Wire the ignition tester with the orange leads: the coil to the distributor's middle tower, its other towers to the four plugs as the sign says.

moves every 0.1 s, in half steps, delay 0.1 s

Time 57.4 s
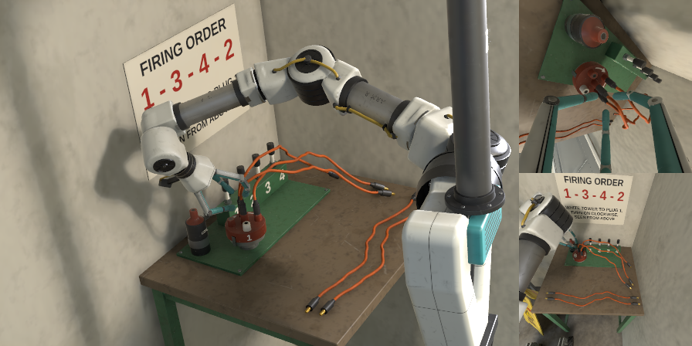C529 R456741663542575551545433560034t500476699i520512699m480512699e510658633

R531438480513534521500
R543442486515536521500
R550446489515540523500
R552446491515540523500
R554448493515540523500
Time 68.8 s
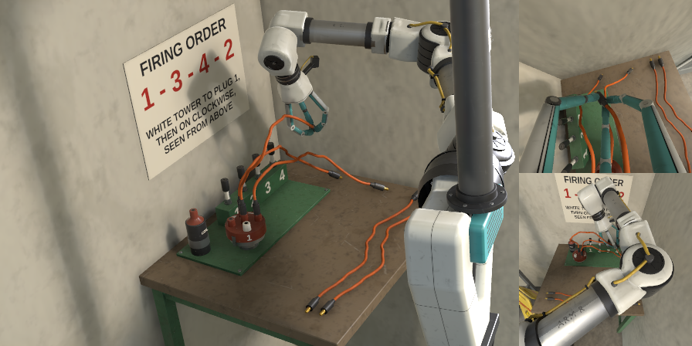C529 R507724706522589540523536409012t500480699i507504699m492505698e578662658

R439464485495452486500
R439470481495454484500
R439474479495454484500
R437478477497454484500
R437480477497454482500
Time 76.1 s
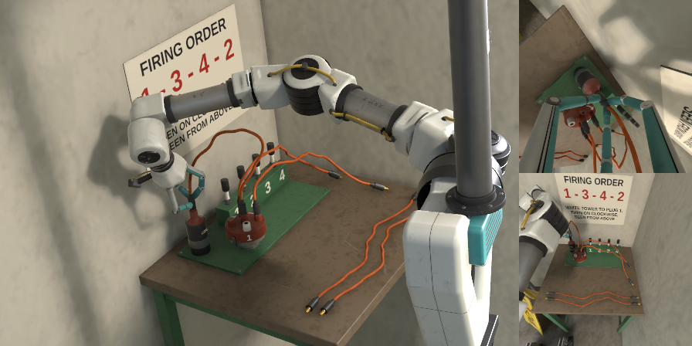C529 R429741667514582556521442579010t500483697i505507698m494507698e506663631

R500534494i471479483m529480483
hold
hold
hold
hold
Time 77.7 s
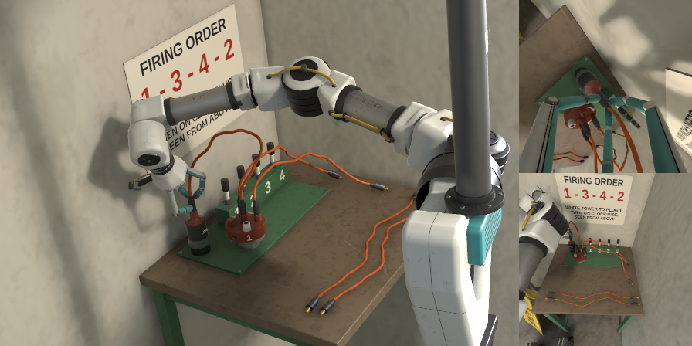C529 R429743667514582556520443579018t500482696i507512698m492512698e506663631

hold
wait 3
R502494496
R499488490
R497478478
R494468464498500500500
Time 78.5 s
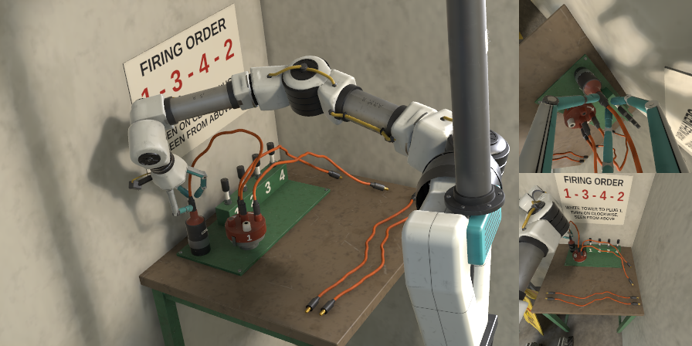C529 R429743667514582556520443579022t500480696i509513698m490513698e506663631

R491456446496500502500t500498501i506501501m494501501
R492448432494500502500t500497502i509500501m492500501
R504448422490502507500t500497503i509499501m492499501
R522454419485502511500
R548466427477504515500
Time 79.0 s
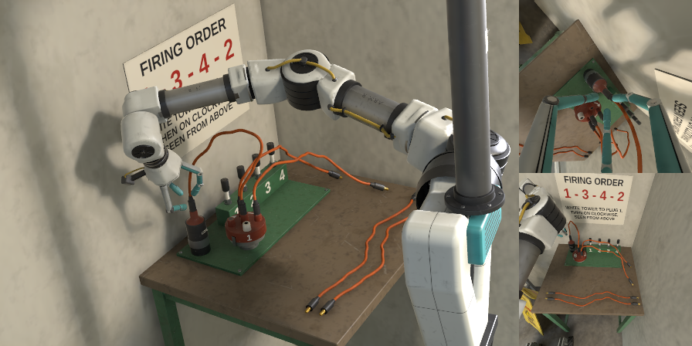C529 R427735657513584553521446581031t500478698i517513699m483513699e506658629

R575476436469504520500m498499500
R595484445463506522500t500499500i501500500e619488586
R607488448459506524500e637504591
R613492448457506524500e651518588
R616496450455508524500e654534580
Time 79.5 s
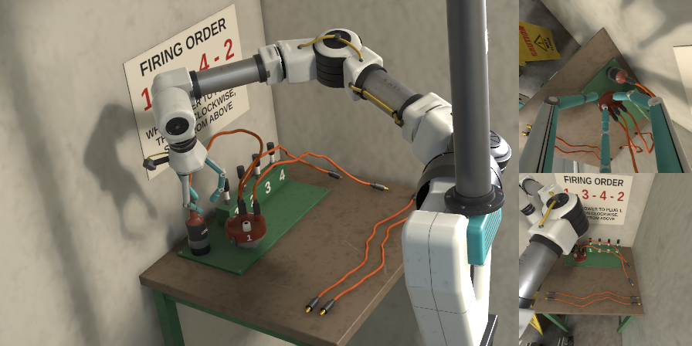C529 R441731642501594534530467589034t500477699i520512699m480511699e526654643

R614502452455508522500e654544568
R610510454455508522500e659554558
R602524455453506520500e652560544
R596536459453506520500
R588550461453506518500
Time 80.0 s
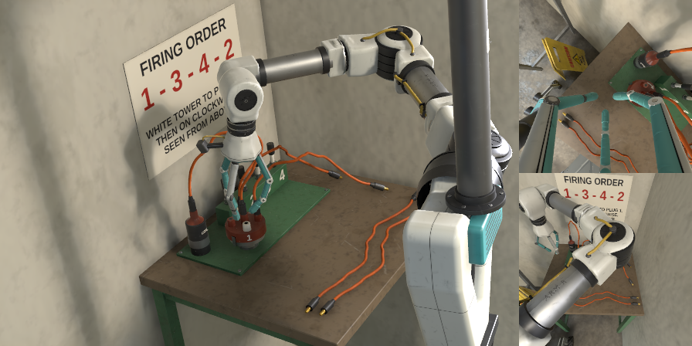C529 R463733631485599504537502593034t500476699i520512699m480511699e558662657

R584560464453508518500
R580566464453506518500
R578568466453506518500
R578570466453506516500
R578572468453506516500
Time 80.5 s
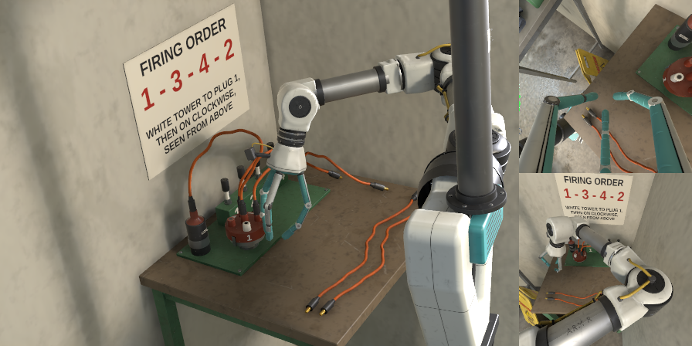C529 R480745621471591472538538584034t500476699i520512699m480511699e588676659

R574574468453504514500
R569574470453504514500
R557578475455504514500
R543580484459504512500
R530576490464504510500
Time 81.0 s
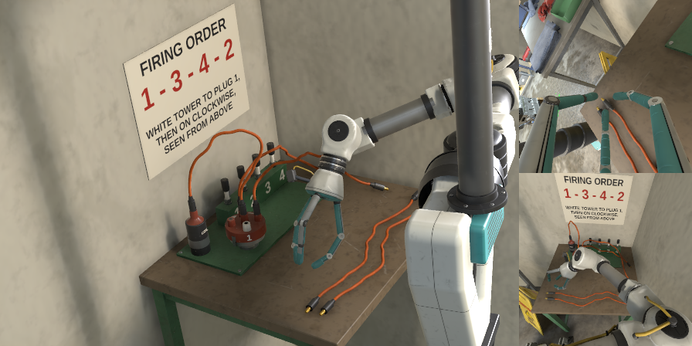C529 R494759613460573445535568565034t500476699i520512699m480511699e609683653

R516566495470504510500
R508550498480502507500
R504534498488502505500
hold
R502506498
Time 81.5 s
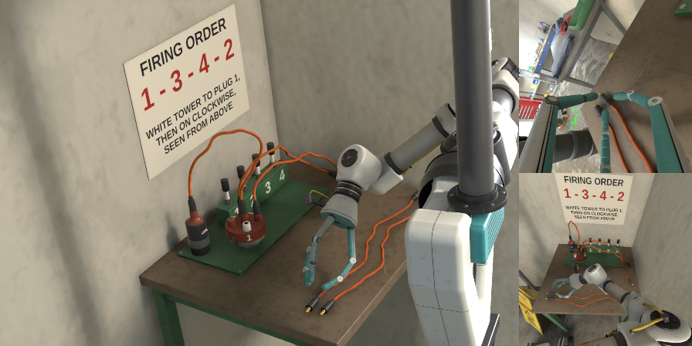C529 R497771611455558432532581549034t500476699i520512699m480511699e608686653

hold
R500498498500500500500
hold
hold
R501500490
R503506484
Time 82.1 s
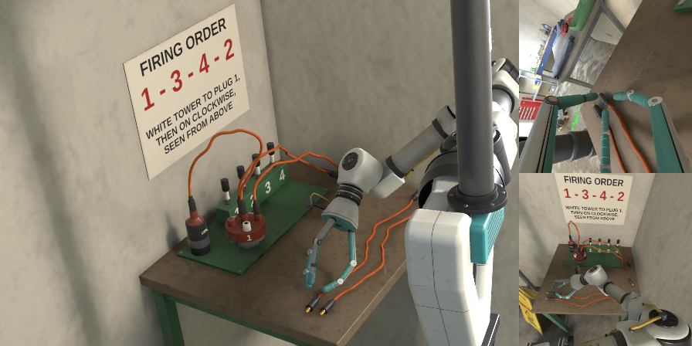C529 R497772612455557432532582548034t500476699i520512699m480511699e608686653

R503514474
R502522468
R503530472
R503532480
R501528490
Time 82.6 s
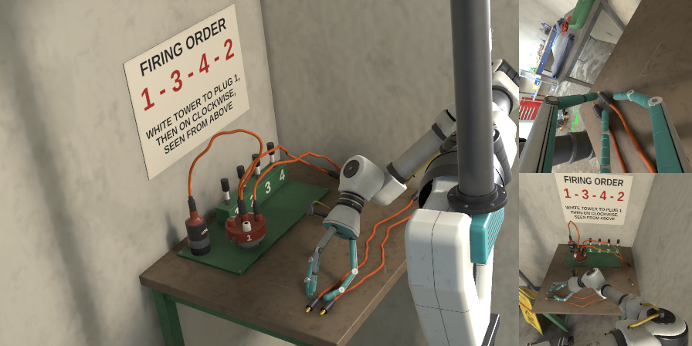C529 R497776607455557432532582548034t500476699i520512699m480511699e607687654

R502522494m499504502
R500518492t500504500i496503501m502504502
Rm503506502
Rt500504500i495505502m504507502
Rt500504500i495506502m505507502
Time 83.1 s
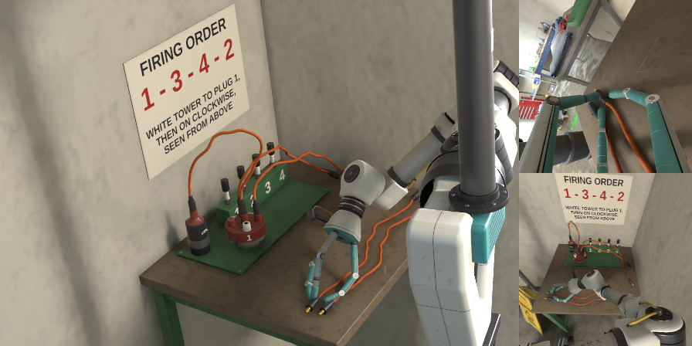C529 R498779607455558432532582548026t500480699i519502698m481501697e605687654

Rt500504500i495506501
Rt500504500i494505501m505507502
Rt500499500i494505501m505507502
Rm506507502
Ri495504501m506506501
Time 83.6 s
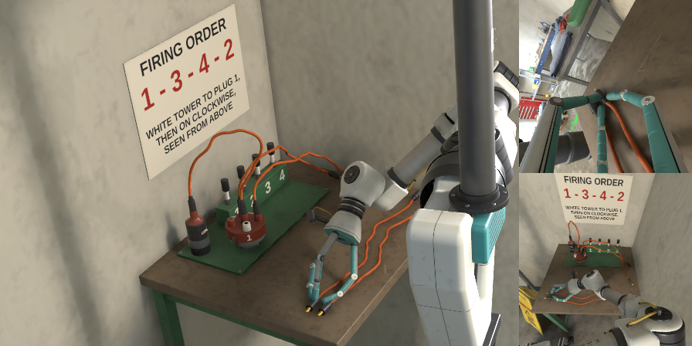C529 R498779607455558432532582548018t500483699i514501698m484499698e605687654

Ri499506501m507506501
Rm507506501
Ri500507501m507506501
Rm507506501
Rm507506501
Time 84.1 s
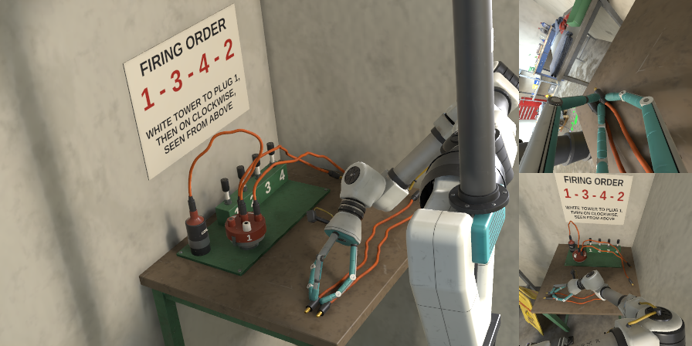C529 R498779607455557432532582548015t500481699i512500698m489497699e605688654

Rm508505500
Rt500502499i496505500m507506499
Rt500507498i491502498m511503497
Rt500511497i486499496m516500495
Ri485498496m517500495
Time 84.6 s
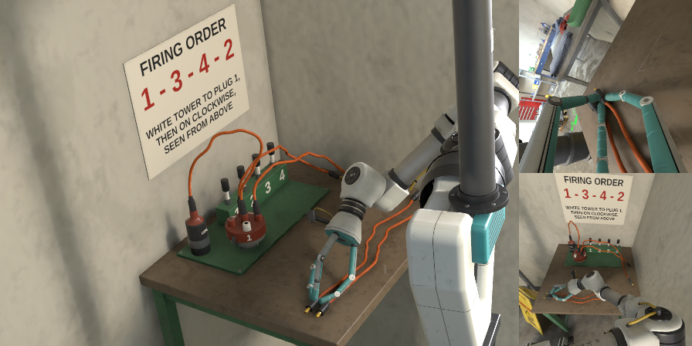C529 R498779607455557432532582548014t500481699i511500698m490496699e605688654

hold
hold
R500502496502500498500
R498496496504500496500
R498482496508498492500
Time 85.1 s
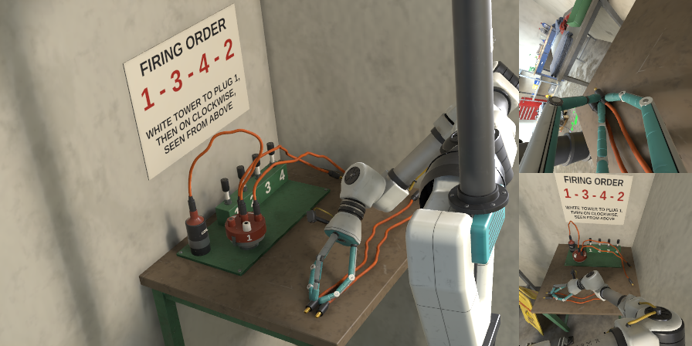C529 R498779606455558432532582548012t500483698i510500698m492496698e605688654

R496470496513498485500
R494454498519500479500
R494442502525500473500t500507498m517497494
R492438508528502468500
R491438513532502464500
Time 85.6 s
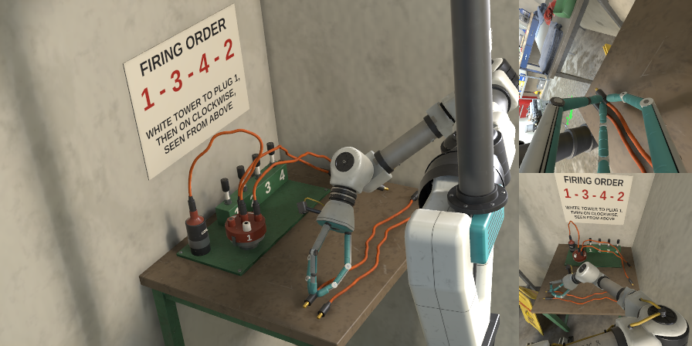C529 R497774607462568437540573555009t500487698i510503699m492499699e606686654

R487440515534502464500i485494494e453478516
R485440515534504462500m517495493e437474519
R481442519536504464500e423466520
R477442523536504464500
R468440534536504464500
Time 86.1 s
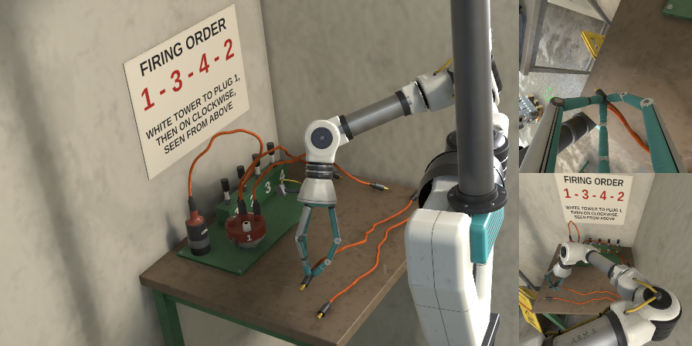C529 R496762612483589459558543569008t500488698i510503699m492499699e595681658

R460440540536506464500
R452440547538504466500
R447440551538504468500
R443440555538504468500e373442487
R441442557540504468500e375440478
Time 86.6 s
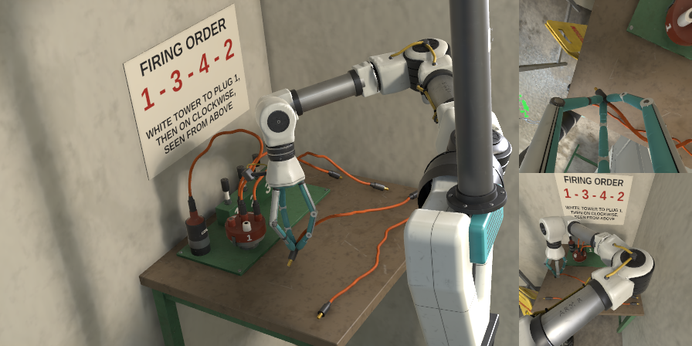C529 R488751624506598484566508574008t500488698i510503699m492499699e571671660

R439444557540504470500e376444470
R439448559539504472500e382450464
R437456559537504474500
R435466561535504476500
R431478564531502478500
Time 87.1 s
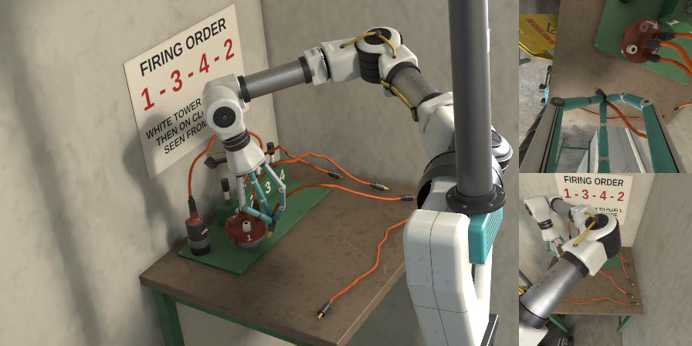C529 R476740638527596509567475570008t500488698i510503699m492499699e545660654

R427488568529502482500
R426496570527502485500
R426498570525502487500
R427502568523500487500
R433504562523500487500
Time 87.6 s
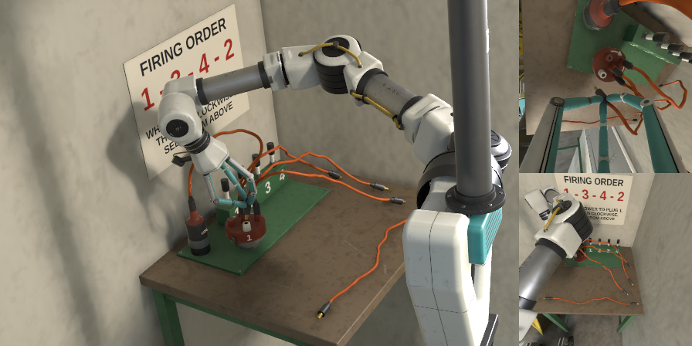C529 R462738655540588526564454562008t500488698i510503699m492499699e523658643

R443510553519500489500
R456516540518500491500
R471518528
R483520517508498498500
R492516506
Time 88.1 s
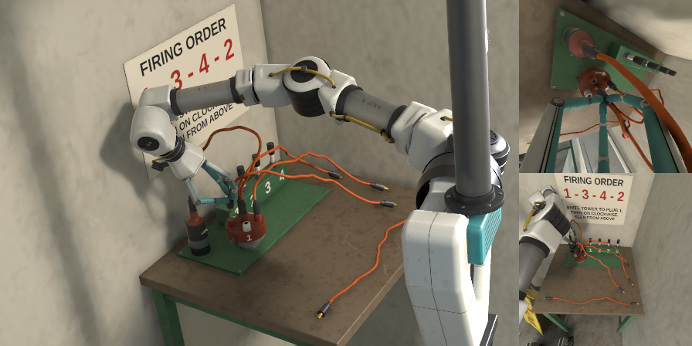C529 R452741665546582535560442555008t500488698i510504699m492499699e507664632

R498512500
hold
hold
R502498498
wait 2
R500498496502500494500
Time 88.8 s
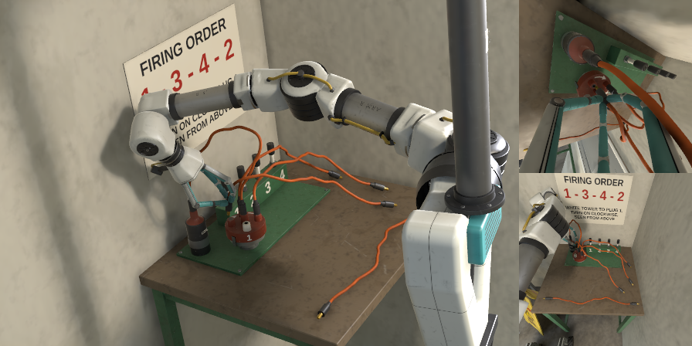C529 R451743666546581536560442555008t500488698i510504699m492499699e505665631

R498500496501498490500
R494504494501494480500
R490506493503492474500
R492506492503492474500
R494502492503494480500
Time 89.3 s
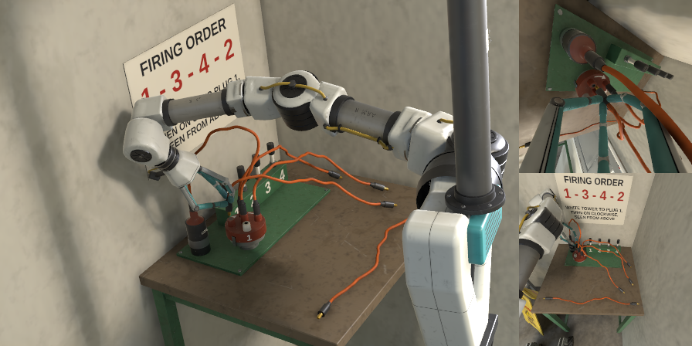C529 R450744666552577538553436556008t500488698i510504699m492499699e499669625

R498500494501496488500
R502498496
hold
R504496496500500498500
hold
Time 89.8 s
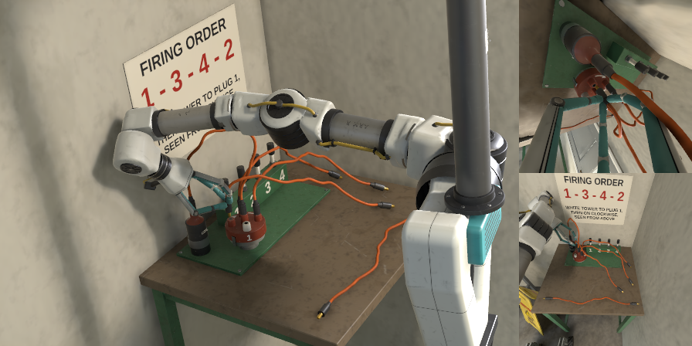C529 R449744666558571540545432557008t500488698i509504699m492499699e494674618

hold
hold
R504500496500496500500
R506502494500492500500
R506506492500492498500
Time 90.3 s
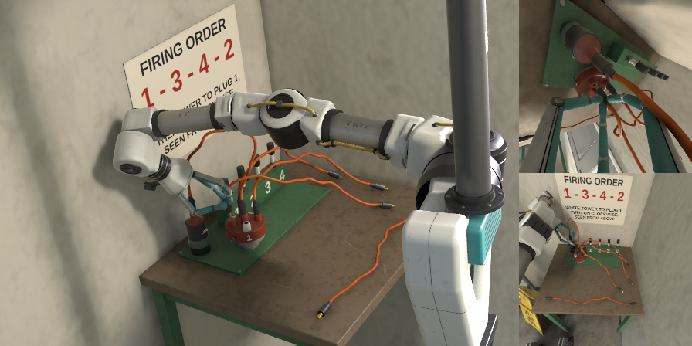C529 R450745666557571540544431558008t500488698i509504699m492499699e494674618

R506508492500492498500
R504510494
R504510496
R504508498
R504506496
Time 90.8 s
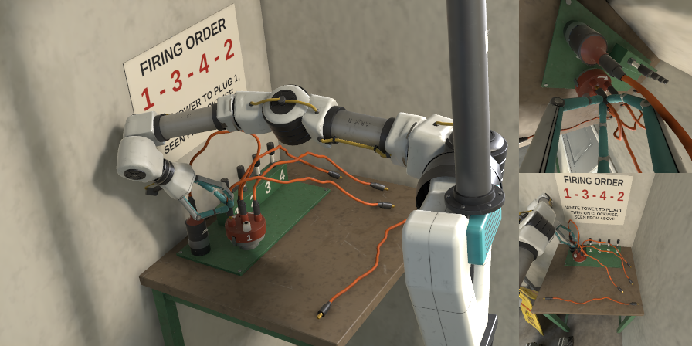C529 R450747665556571543542431560008t500488698i509504699m492499699e496673620

hold
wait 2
R502500498
hold
hold
R502504498t500507498i484490493m520494492
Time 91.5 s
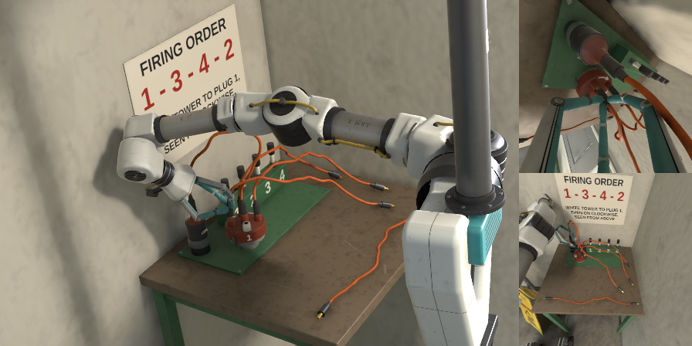C529 R450747665556571543541431560008t500489697i509505699m491499699e495673620

R502508498498500498500t500510496i480488491m524492490
R500516498
R498522498496500496500t500510497i480487491m525492490
R498528496498500498500
R498528494
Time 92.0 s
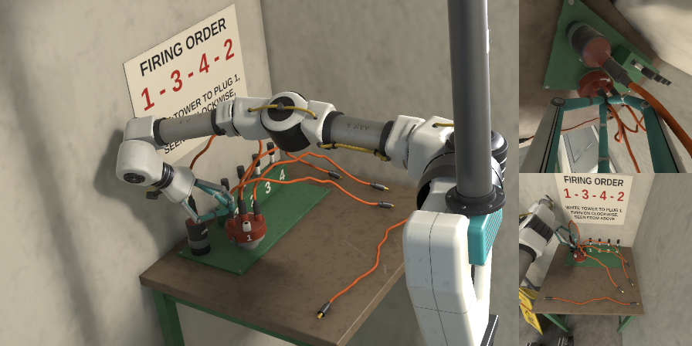C529 R450749665557571542541432560006t500491696i508507699m491499699e494676619

R498530496
R498532498i480484491m526489489
hold
hold
hold
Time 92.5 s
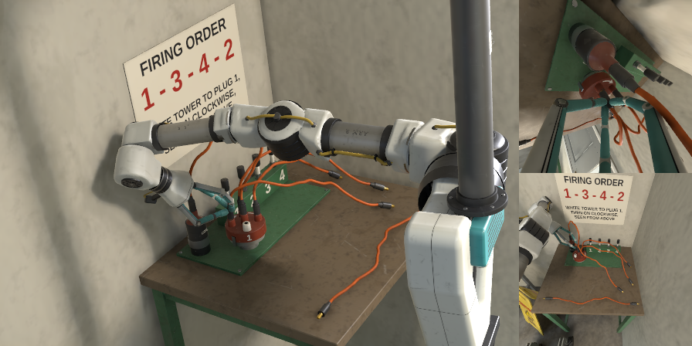C529 R449751664558570542541431560006t500497695i506512699m489505700e492679615

hold
R502528504
R500528506
hold
R500528504
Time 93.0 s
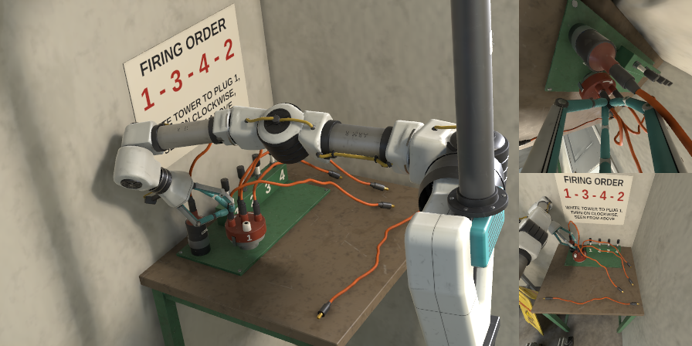C529 R449751664558570542540431560007t500498695i506513699m489506700e491680614

R500528504t500502499
hold
hold
hold
R500530506
R498532506
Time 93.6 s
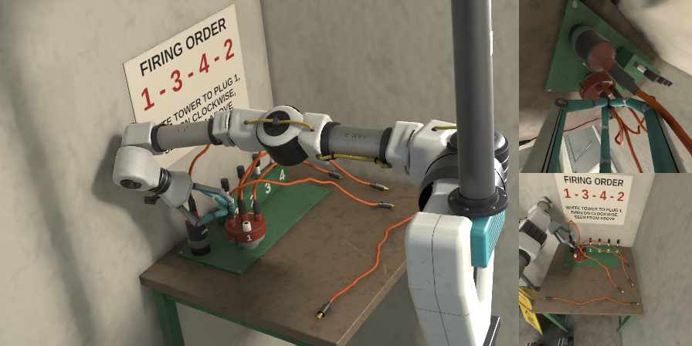C529 R449751664558570542540431560007t500498694i505513699m488506700e491681614

hold
hold
hold
hold
hold
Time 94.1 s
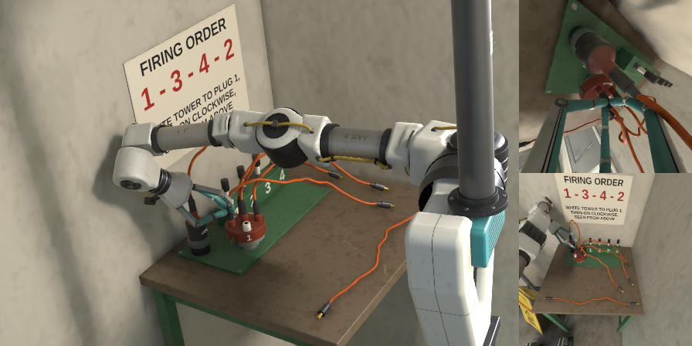C529 R448752665558570542541431560006t500499694i506512699m488506700e490682613

hold
hold
R504516504
R504508506
R506500506
R508496506i481483491
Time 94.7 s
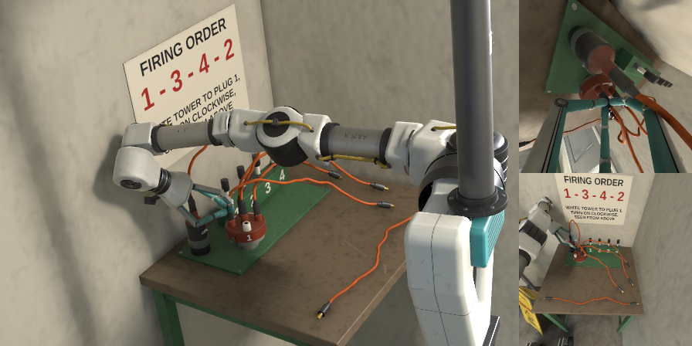C529 R448752665558570542540431560006t500498694i506511699m488505700e491681614

R506496506t500497501i489488494m520492492
R506498504t500489503i503497498m504502497
Rt500483504i513503500m493510499
Rt500483505i515505501m491512500
Rt500490502i515506502m491512501
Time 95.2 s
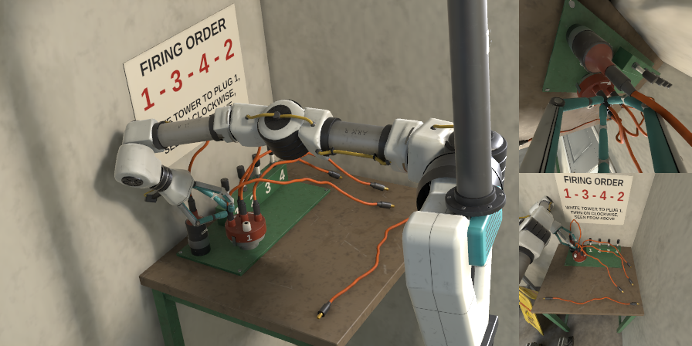C529 R449751666557571542540431561014t500485698i509507698m487502699e492679616

Rt500497500i511505501m495505500
Rm499500500
Rt500501500i506503500
Ri504502500
Ri503501500
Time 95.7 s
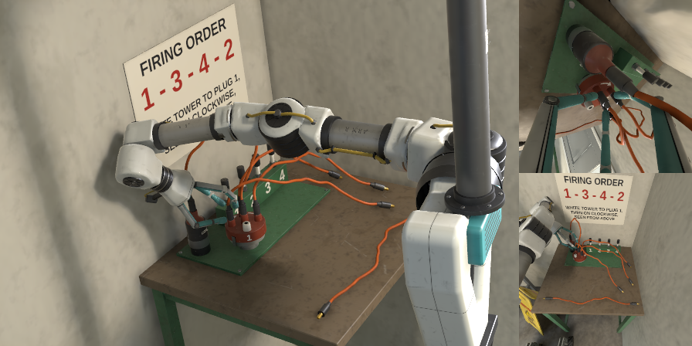C529 R449751666557571542540431561037t500476699i523513700m479512699e493678617

Ri502501500
Ri501501500
hold
Ri500501500
R502492496
R502488494i500500501
R499480488498502502500
R499468478i501500500
R502456466494502504500
R510448453490502509500i501501499
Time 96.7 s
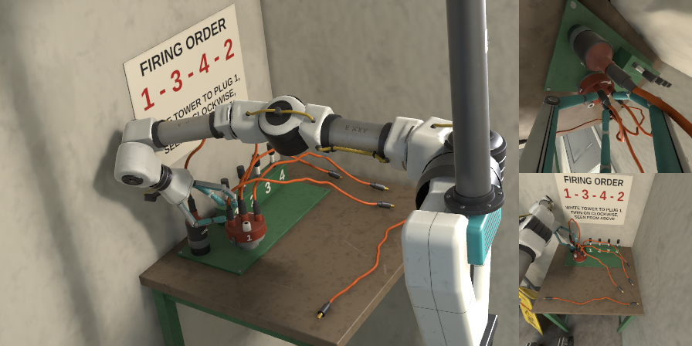C529 R448750665557571541541432561035t500476700i521512700m479512699e493676617

R521452447483502515500
R537458444477502519500
R551468443471504524500i499499500e591446587
R563478443465504528500
R571486442462504530500
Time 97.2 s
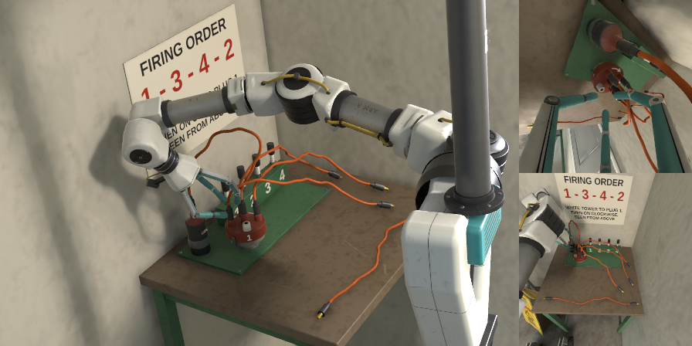C529 R452742654549581532548444568036t500476700i522513699m479512699e505664630

R579490442460504532500i499500500
R585494440462504532500
R591496437462504532500
R591500437462504532500
R589506437462504532500
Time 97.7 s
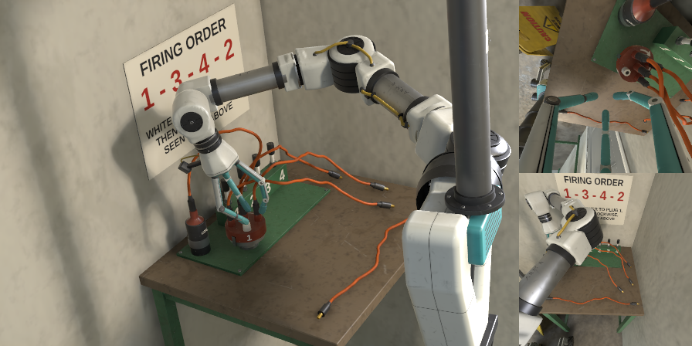C529 R467741641529595508558476578035t500476700i520512699m479512699e534661650

R585514442462504532500
R579524446462504534500e660548536
R576534450462504534500
R572538454462504534500
R570542454462502534500
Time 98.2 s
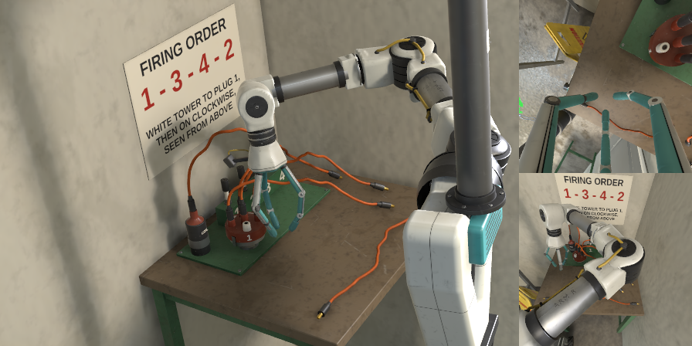C529 R483745628504598481562512578035t500476700i520512699m479512699e567670659

R570544456464502536500
R570546456466504536500
R570546454466504536500
R566548455466504536500
R562552459466504536500
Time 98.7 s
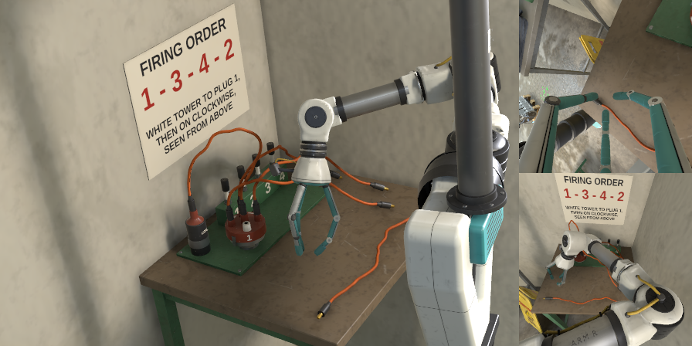C529 R494753618482589459556544570035t500476700i520512699m479512699e598681657

R554556465466504536500
R547564472468504534500
R535566480472504532500
R521566489477504527500
R512554495485504521500
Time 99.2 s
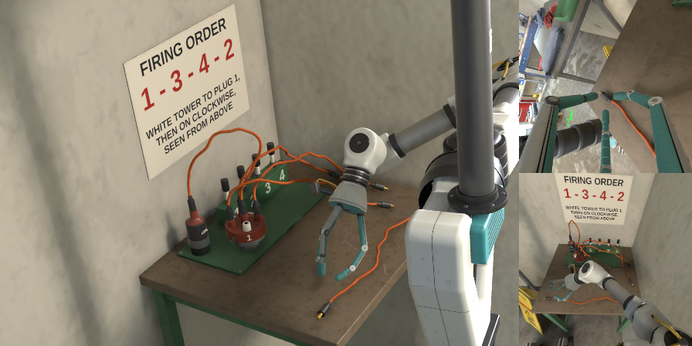C529 R505765609459567439542574553035t500477700i520512699m479512699e618684649

R506540498491502514500
R504524498494502508500
hold
hold
hold
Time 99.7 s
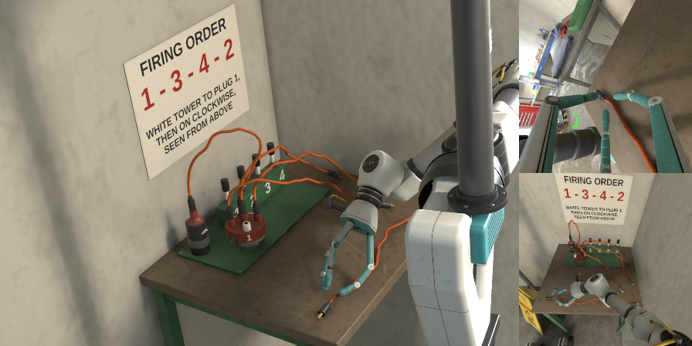C529 R506773608451557434535582546035t500477700i520512699m479512699e618684649

hold
R497500490500496500500
R493504480500494500500
R488510467500488500500
R484516457500484500500
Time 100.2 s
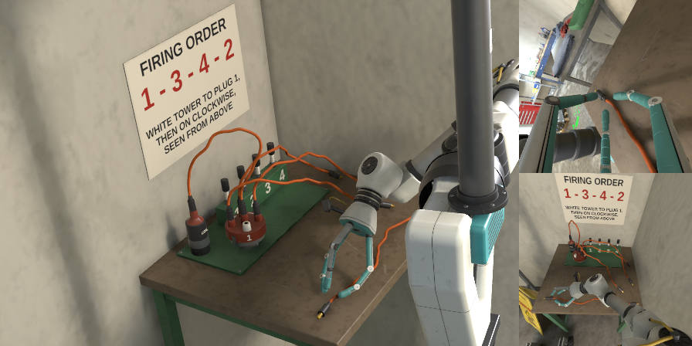C529 R506774607452557434534582546035t500477700i520512699m479512699e617685650

R486524459500486500500
R490528470500490500500
R495526484
R500522492
R500518494t500505500i496503501m504503501
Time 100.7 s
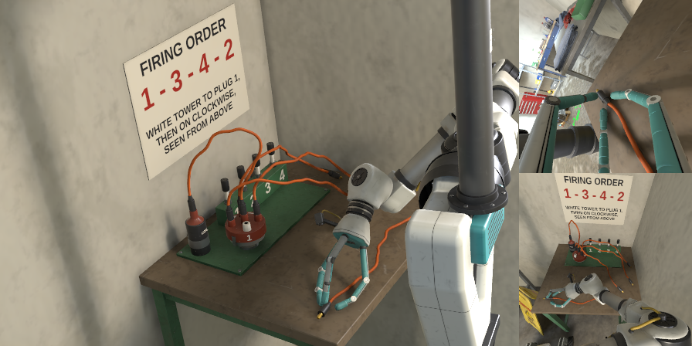C529 R503778601458557430529582549030t500477700i519505698m481505698e609686653

Ri496505502m504505502
R502510494502500500500t500505500i496506502m504506502
Rt500505500i496506502m504506502
Rt500501500i495506502m505506502
Rt500500499i495506502m505506502
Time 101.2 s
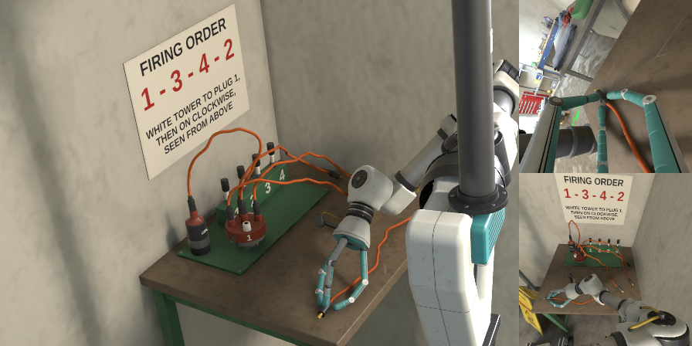C529 R503779601457557430529582549020t500481700i515500698m485500698e608687653

Ri495506502m505506502
Ri494505501m506505501
Rt500499500i498508501m506505501
Rm507505501
Ri496507500m503506500
